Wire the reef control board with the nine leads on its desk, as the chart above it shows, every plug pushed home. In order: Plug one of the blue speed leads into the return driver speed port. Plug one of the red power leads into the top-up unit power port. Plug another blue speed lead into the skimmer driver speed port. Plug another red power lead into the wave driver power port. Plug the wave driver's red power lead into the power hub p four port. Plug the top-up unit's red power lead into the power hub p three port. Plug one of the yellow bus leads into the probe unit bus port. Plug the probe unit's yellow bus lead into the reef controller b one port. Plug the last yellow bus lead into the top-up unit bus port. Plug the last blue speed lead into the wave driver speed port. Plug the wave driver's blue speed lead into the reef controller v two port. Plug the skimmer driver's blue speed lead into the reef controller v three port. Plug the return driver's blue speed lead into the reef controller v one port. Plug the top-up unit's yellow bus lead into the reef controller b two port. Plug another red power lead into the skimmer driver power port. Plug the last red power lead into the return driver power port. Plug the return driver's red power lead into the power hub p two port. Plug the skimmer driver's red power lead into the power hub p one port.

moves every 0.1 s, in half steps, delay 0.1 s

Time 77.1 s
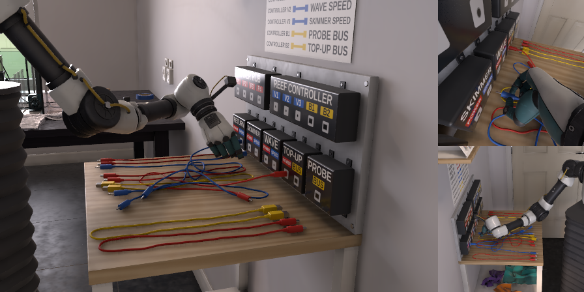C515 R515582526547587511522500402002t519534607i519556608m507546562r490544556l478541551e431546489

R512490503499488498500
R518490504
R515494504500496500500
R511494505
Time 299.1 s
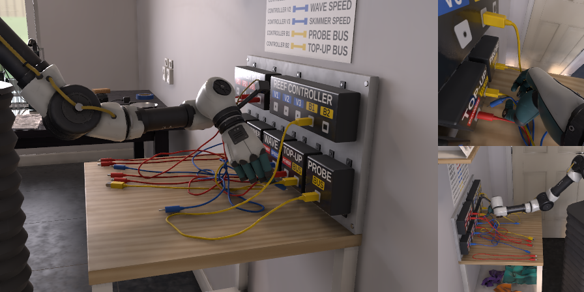C515 R529578472548588505512500401010t518529606i518565607m507544574r490540566l479539559e429541463

R498502501
hold
hold
hold
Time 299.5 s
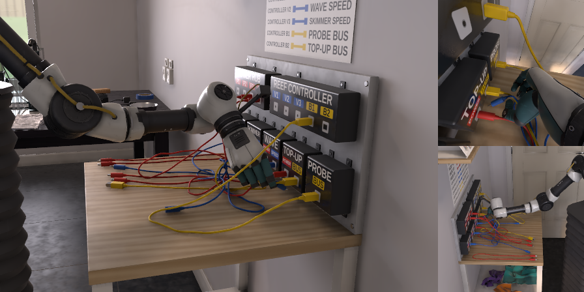C515 R530581472548587505512499401010t518529606i518565607m507544574r490540566l479539559e429541464

Rt500504500i501495500
hold
Ri500495500
Rt500502500i500495500
Rt500502500i500495500
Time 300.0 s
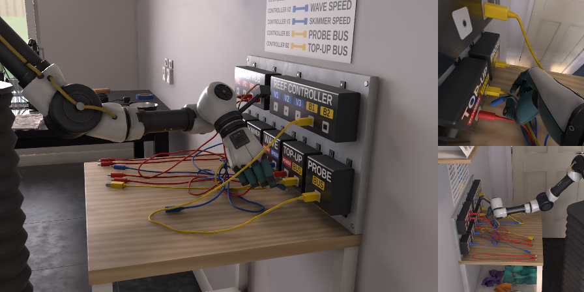C515 R530581472548587505512500401004t518533606i518560608m507544574r490540566l479539559e429541464

Rt500502500i501495500
Rt500503500i501495500
Rt500503500i501495500
R497496500t500503500i501495499
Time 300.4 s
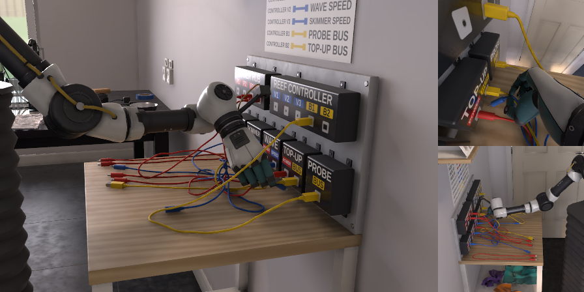C515 R530581472548587505512499401000t518536606i519554608m507544574r490540566l479539559e429541464

Rt500503500i501495499
Rt500505499i500499499
hold
Rt500503498i500496497
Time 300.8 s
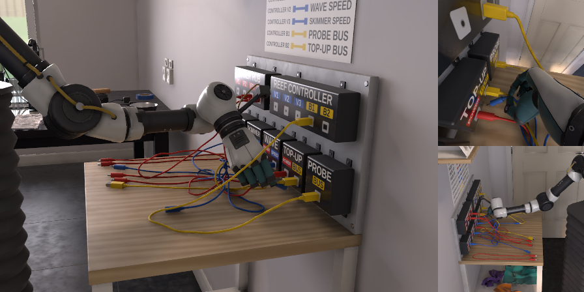C515 R530581472548587505512500401000t518538607i519553609m507544574r490540566l479539559e429541464

Rt500505497i501492496m500500498r500500498l500500498
Rt501508495i502490494m500500497r500500497
Rm500500497r500500497l501500497
Rm500500497r500500497
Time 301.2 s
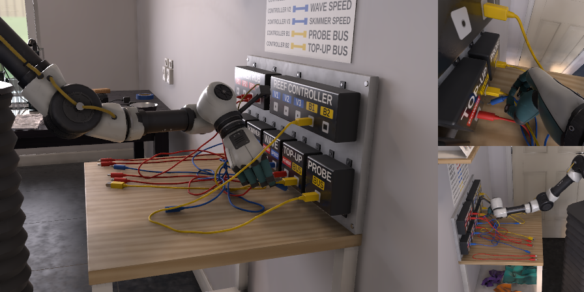C515 R530581472548587505512499401000t518538607i519552608m507544572r490540564l479539558e429541464

Rm500500497r500500497l501501498
R497494500m500500497r500500497l500501498
R497488500m500500497r500500497l500500498
R496480501m500500497l500500498
R493468500m500500497r500501498l500501498
